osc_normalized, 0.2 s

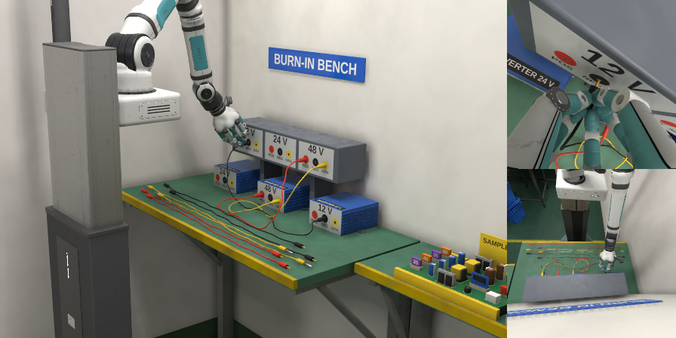R 610 197 214, 62 -4 -79, -29 -94 -19, 9, tips 0 -12 147, 12 -4 148, 7 10 147, -7 11 147, -13 -4 148. Base. Camera -895 -1759 752, 60 75 -25, 78 -62 1

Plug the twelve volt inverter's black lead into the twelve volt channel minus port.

[0.036, 0.001, 0.017, 0.006, -0.006, 0.001, 1.00, 0.000, 0.000, 0.000, 0.000, 0.000, 0.000, 0.000, 0.000, 0.000, 0.000, 0.000, 0.000, 0.007, -0.002, -0.003, -0.002, 0.000, 0.001]
